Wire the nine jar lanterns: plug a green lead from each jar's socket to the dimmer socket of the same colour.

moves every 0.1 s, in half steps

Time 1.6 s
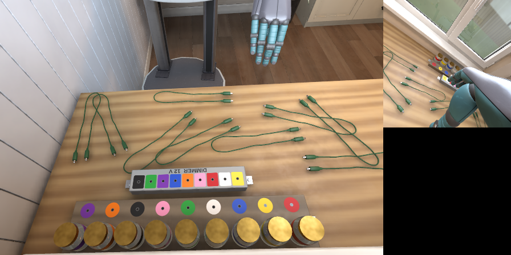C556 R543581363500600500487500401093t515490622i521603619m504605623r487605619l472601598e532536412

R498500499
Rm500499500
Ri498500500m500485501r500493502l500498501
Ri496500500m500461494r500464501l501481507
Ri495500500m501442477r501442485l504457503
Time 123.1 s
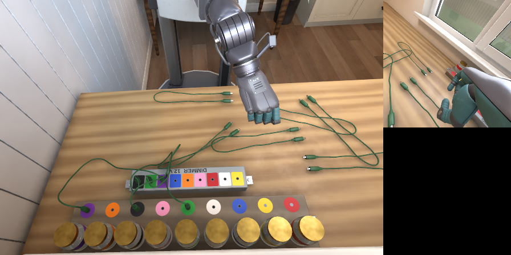C556 R545618336518598499532494405007t517530604i518566605m506536587r492531578l481532570e516569385

R588544535510528485500
R580556533512526486500
R566564527510522488500
R549564520508516491500
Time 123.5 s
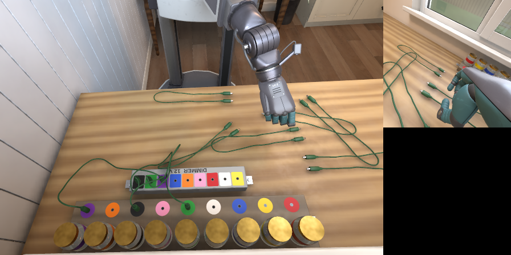C556 R562630343527596502514498401007t517530604i518566605m506536587r492531578l481532570e531578391

R531552513505510494500
R515530504504506495500
hold
R498500499
hold
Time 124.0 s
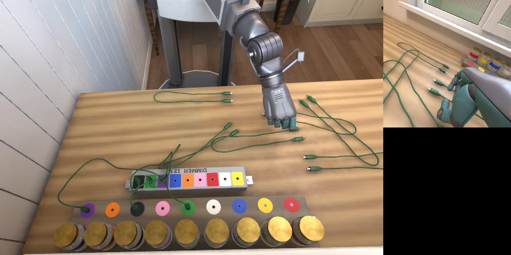C556 R565636344529596503511500401007t517530604i518566605m506536587r492531578l481532570e534584392

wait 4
R497500497
hold
hold
hold
R508506496
R518512494
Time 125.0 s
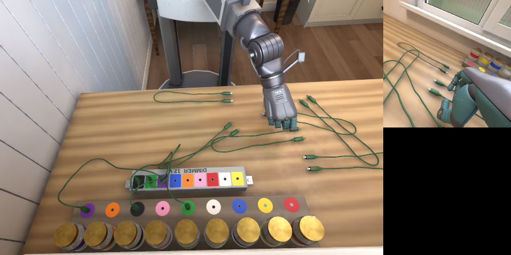C556 R566636344529596503511500401007t517530604i518566605m506536587r492531578l481532570e535584392

R522520492
R521524494
R518526494500502500500
R514526496
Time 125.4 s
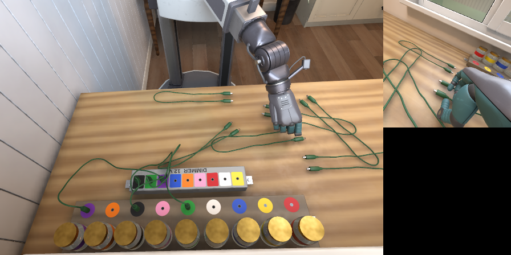C556 R571641342529596503510500400007t517530604i518566605m506536587r492531578l481532570e539588390

R508524496500500500500
R504522498
R501516498
R498510499
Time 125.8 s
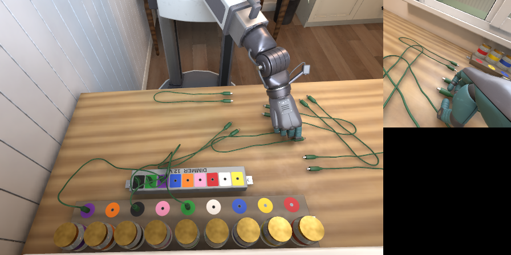C556 R572646342529596503510500401007t517530604i518566605m506536587r492531578l481532570e541592390

R498506499
hold
Ri499500500
hold
Rt500501500i500499500
Rt500505500i500496499
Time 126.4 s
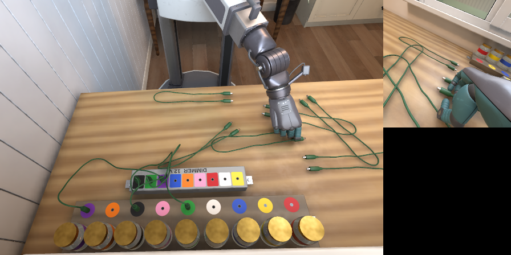C556 R572646342529596503510500401007t517530604i518566605m506536587r492531578l481532570e541593390

hold
Ri500496500
Ri501496500
Ri501496500
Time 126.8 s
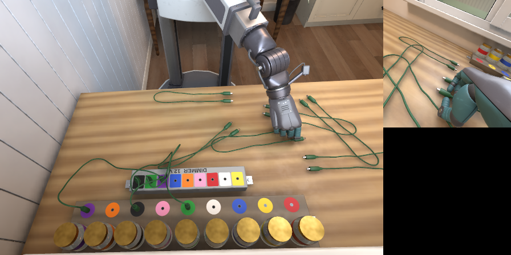C556 R572646342529596503510500401001t518533604i518562605m506536587r492531578l481532570e541593390

Rt500502500i501495499
Rt500503500i500495499
Rt500502499i500497498
Rt501509496i502492495m501499497r500499497l501500498
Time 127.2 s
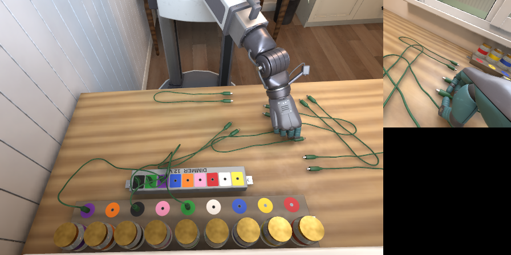C556 R572646342529596503510500401000t518534604i519558604m506536587r492531578l481532570e541593390

Rt501515491i503486490m501498496r500499496l502499496
Rt502517490i503485489m501498496r500499496
Ri502485490m500498496r500499496l502499496
Rm500498496r500499496l502499496
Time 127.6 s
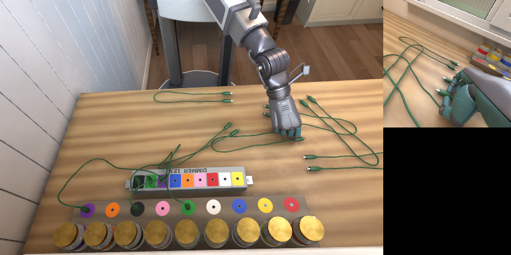C556 R572646342529596503510500401000t518536604i520556602m507534583r492530574l483531566e541593390

Rt502517490m500498496r500499496
Rt502517489m500499496r500499496l501499496
Rm500499496r500499496l501499496
Rm500499496r500499496
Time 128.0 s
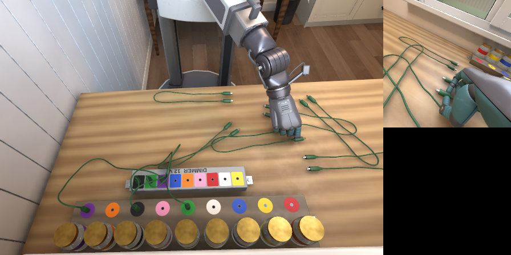C556 R572646342529596503510500401000t517536605i520556603m507532578r492529570l484530561e541593390

Rm500499496r500499496l500500498
Rm500499496r500499496
hold
Rm500500497r500500497l500501499
hold
R494498498
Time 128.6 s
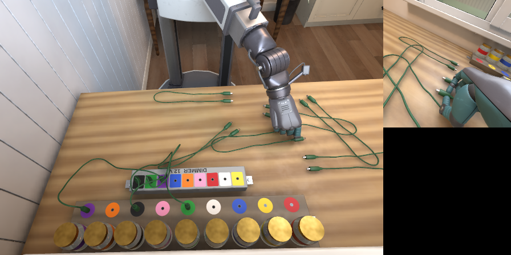C556 R572646342529596503510500401000t517536605i520556603m507531572r492528565l483530557e541593390

R478478489500500503500m500501498r499501498l501501500
R457458477498498509500
R433450465495494519500
R417458459493492528500
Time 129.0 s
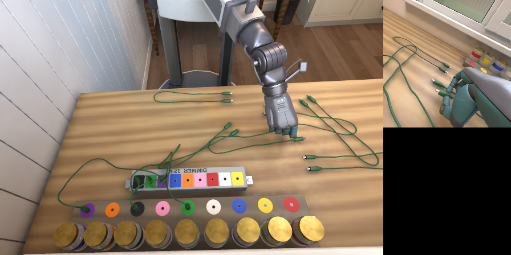C556 R564639338522598502512499401000t517536605i520556603m507532570r492529565l483531557e536586387

R409466456490492534500
R408470454489490535500
R408476454489490535500
R405478452489490538500
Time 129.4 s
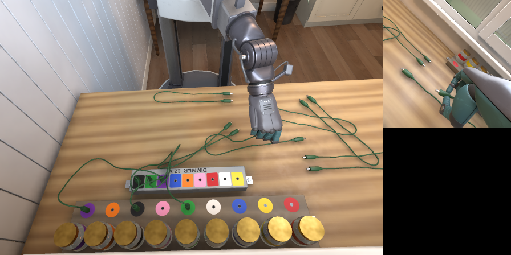C556 R544633329498600496520496402000t517536605i520556603m507532570r492529565l483531557e528580381

R405480452489490538500
R406480453489490538500
R405480452489490538500
R405482452488490537500
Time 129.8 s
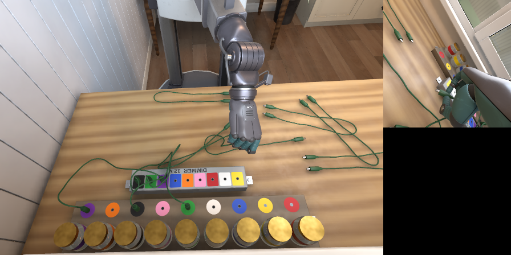C556 R523628319473595488528496404000t517536605i520556603m507532570r492529565l483531557e520578375

R404484453488490537500
R404484453489490538500
R406486453489490538500
R406486453488490537500
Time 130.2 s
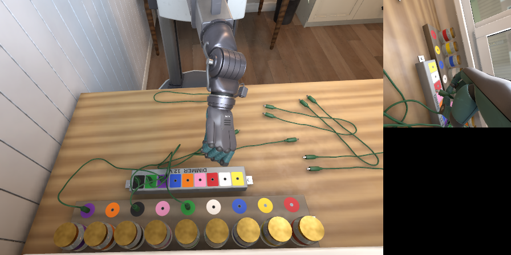C556 R503624309450584478536497407000t517536605i520556603m507532570r492529565l483531557e511578370

R406488453488490537500
R409492456489490535500
R426498464492494525500
R445504472494496516500
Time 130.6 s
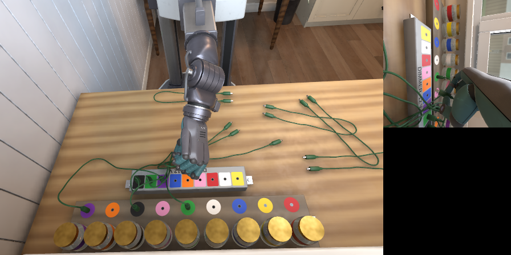C556 R484622300434569469542500409000t517536605i520556603m507532570r492529565l483531557e502581365

R469504484
R487502494
R496502499499500502500
R498502499
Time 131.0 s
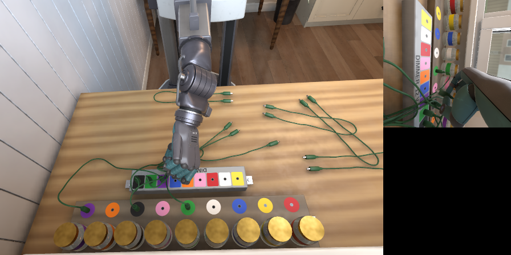C556 R480622298432566467543500410000t517536605i520556603m507532570r492529565l483531557e499583363

hold
hold
R497512497495500512500t503519486i503484488r500500498
R497524495489500522500t503521485i503482487
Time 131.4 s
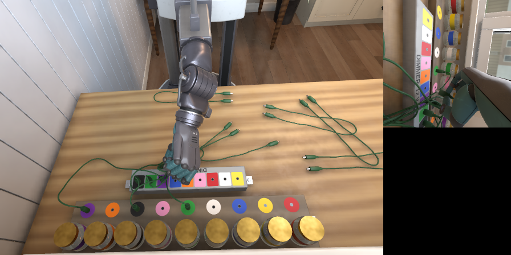C556 R479623298430563467543500410000t517536605i520556603m507532570r492529565l483531557e500585363

R499528494487500525500i504482486
R500526497488500524500
R500522497490500518500
R500518497495500512500t504521484
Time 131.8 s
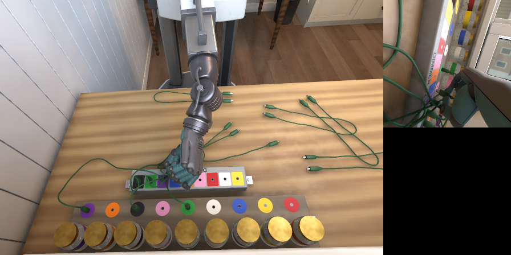C556 R479628297421547462543500410000t517536605i519556603m507532570r492529564l483531557e504595365

R498514499
R497510500
R500508503
R505508504
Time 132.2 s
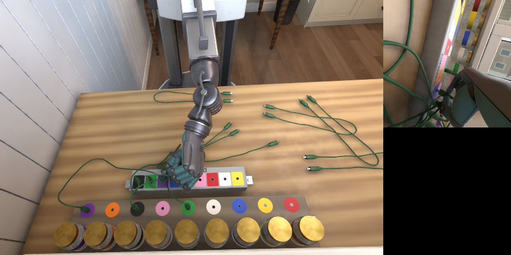C556 R479630297419545462543500410000t517536605i519556603m507532570r492529564l483531557e505597365

R506508505
R506508505
R503510503
hold
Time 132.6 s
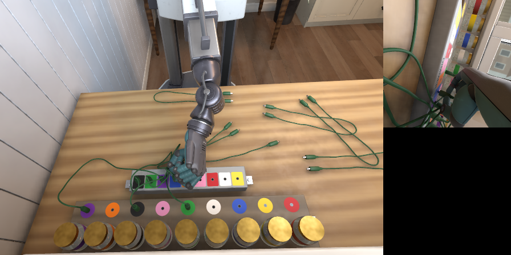C556 R481631298419545462543500410000t516537605i519556603m507532570r492529564l483531557e506598366

hold
hold
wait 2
R498510499t506527477i506477479
R500516500t506528475i507476477
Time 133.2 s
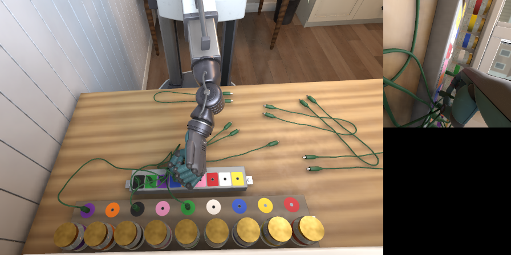C556 R481631298419545462543500410000t516537605i519556603m507532570r492529564l483531557e506598365

R497520500
R493522496t507528475
R493522496
R497518497
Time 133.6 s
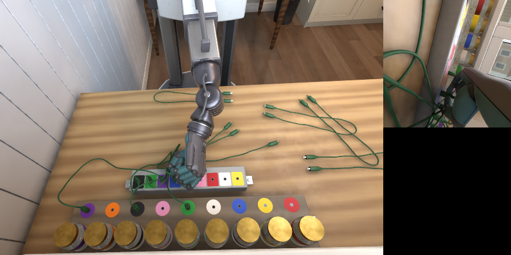C556 R481633298420545462543500410000t514538604i519557603m507532570r492529564l483531557e506600365

hold
hold
hold
R498506499
R498498499
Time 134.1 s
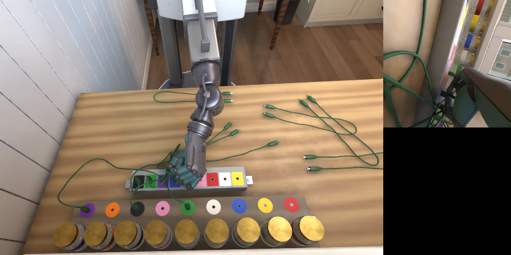C556 R481633298420546462543500410000t513538604i519557603m507532570r492529564l483531557e506600365

R498496499
R497494500
Rt508526477i507476478
Rt506523481i505479482l500500499
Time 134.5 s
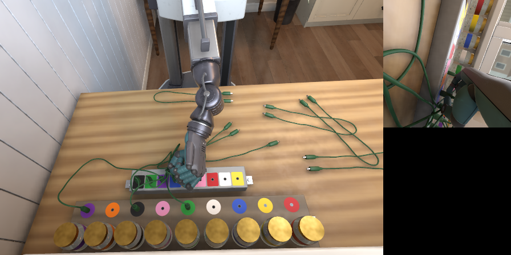C556 R480632298420546462543500410000t515538605i519557603m507532570r492529564l483531557e506599366

Rt506524480i506477481
Rt506527477i506476478l501500500
Rt507528477i507475477l500500501
R498498499t505521483i504481484m500500503r500500503l500500502
R497500497t503506494i501496496m500502511r499501506l500500506
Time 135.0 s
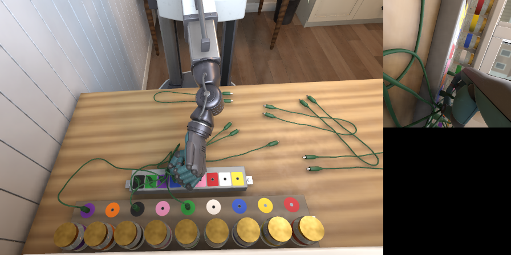C556 R480632298419545462543500410000t515537605i519557603m507532571r492529565l482531557e506599366

R498498499t502494499i499508501m500503511r499502512l500500510
R502496501t502491500i498510502m499504513
R510494503t501490501i498510503
R518492510t501495500i499505501r500501503l500501502
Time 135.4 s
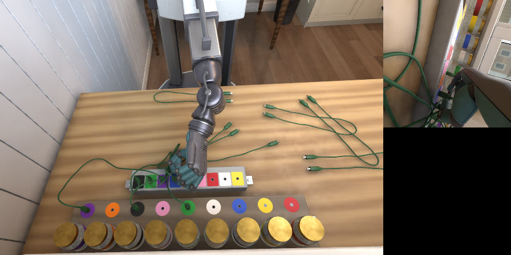C556 R482631299419545462543500410008t517529605i518567605m506536585r491530576l482531566e506598366

R522492511i500501500m500501502r500501503l500501505
R521494509t500501500m500500501r500501502l500501505
R513498506t500501500i500499500
hold
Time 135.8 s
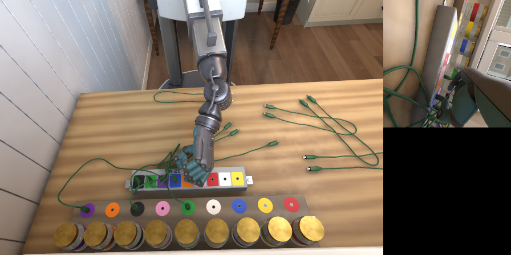C556 R486630301419545462543500410008t518529604i518567605m506536587r491532579l482532570e510597368

hold
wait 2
R509484505
R524468512500500497500
R536460517505500488500
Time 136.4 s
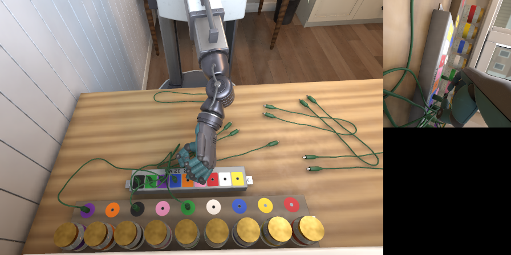C556 R488627302420546462543500410007t518529604i518566605m506536587r491532579l482532570e512594369

R541466519508502478500
R543480520512502471500
R545492522515502466500
R546500523517502464500
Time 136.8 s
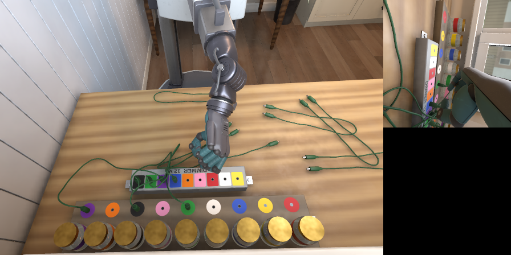C556 R498623307430563467542499409007t518529604i518566605m506536587r491532579l482532570e515584372

R547504521515504463500
R546506523514504465500
R546508523514502465500
R546508523514502465500
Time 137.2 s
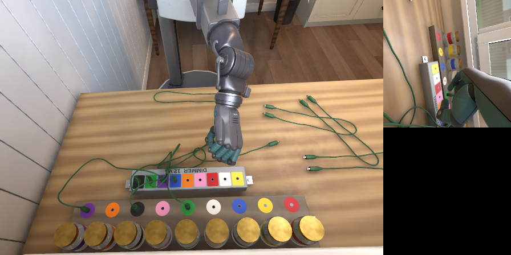C556 R509625312448582476539498408007t518529604i518566605m506536587r491532579l482532570e517579373

R545508522515502463500
R545508522517504464500
R545508522517504464500
R545510522514502465500
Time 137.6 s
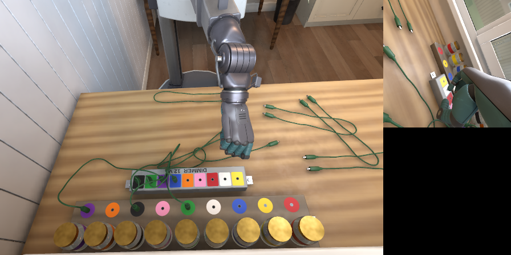C556 R520627317470594486537498407007t518529604i518566605m506536587r491532579l482532570e517576373

R545510522514502465500
R545512522515504463500
R545512522515504463500
R543512523514502465500
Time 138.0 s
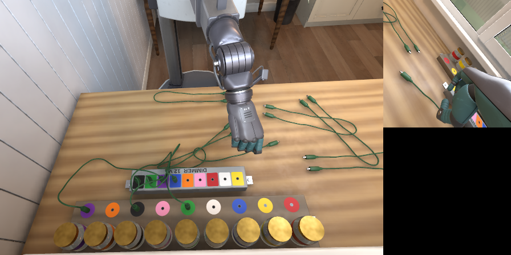C556 R531629322495600496534498406007t518529604i518566605m506536587r491532579l482532570e516577373

R545514522514502465500
R543516520517502464500
R539518519514502467500
R534520518512502473500
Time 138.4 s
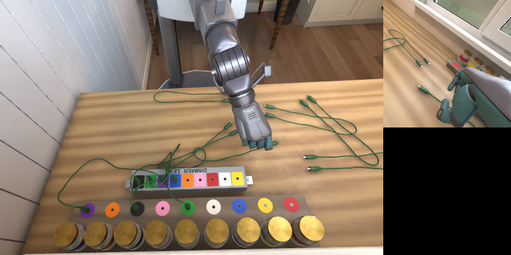C556 R542632327519598506533500406007t518529604i518566605m506536587r491532579l482532570e515581373

R527522515508502481500
R515516507
R504508501501500496500
R500502500
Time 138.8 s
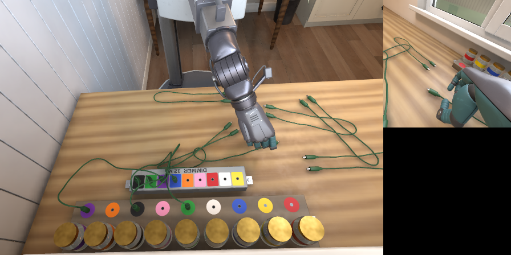C556 R546635329528596509532500405007t518529604i518566605m506536587r491532579l482532570e516584374

hold
hold
R508506499500502500500
R517512498500504500500
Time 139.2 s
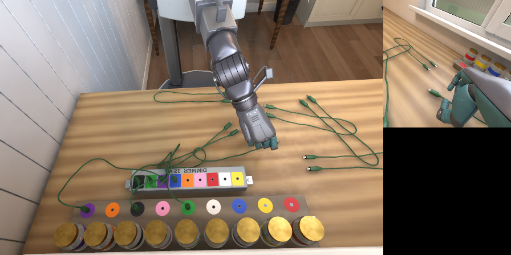C556 R548636330528596509531500405007t518529604i518566605m506536587r491532579l482532570e516585374

R524520499500504500500
R524524499500504500500
R520526498
R514526499500502500500
